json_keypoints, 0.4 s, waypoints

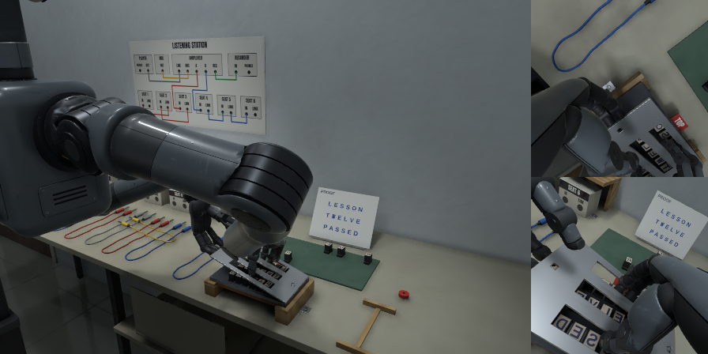R 437 -232 90, -4 23 -97, 99 13 -1, 53, tips 16 13 124, 27 83 125, 6 83 125, -14 43 57. L 429 -133 134, 11 -86 -50, 6 -49 87, 46, tips 17 -16 124, 26 -78 125, 6 -78 125, -15 -79 121. Base. Camera -225 -776 607, 75 59 -31, 61 -79 -1
{"right": {"points": [441.8, -259.8, 206.2, 400.3, -236.6, 90.1, 472.8, -227.1, 89.2], "thumb": [16.3, 13.2, 123.8], "index": [26.8, 82.9, 124.9], "middle": [5.6, 82.7, 124.7], "ring": [-13.5, 42.6, 56.8]}, "left": {"points": [415.2, -29.1, 193.6, 430.6, -148.7, 162.7, 426.9, -116.3, 105.5], "thumb": [17.2, -15.8, 123.7], "index": [26.4, -78.1, 124.6], "middle": [5.6, -78.2, 124.6], "ring": [-15.4, -78.6, 121.1]}, "base": [0.0, 0.0, 0.000]}

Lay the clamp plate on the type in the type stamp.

{"right": {"points": [442.1, -260.0, 206.3, 396.8, -237.2, 90.3, 476.6, -226.8, 89.1], "thumb": [16.2, 9.8, 123.7], "index": [26.9, 87.9, 124.9], "middle": [5.6, 87.5, 124.6], "ring": [-13.5, 41.4, 56.7]}, "left": {"points": [415.3, -29.2, 193.6, 430.7, -148.8, 162.8, 427.0, -116.3, 105.5], "thumb": [17.3, -15.5, 123.7], "index": [26.5, -77.8, 124.9], "middle": [5.6, -78.1, 124.7], "ring": [-15.7, -78.2, 121.1]}}
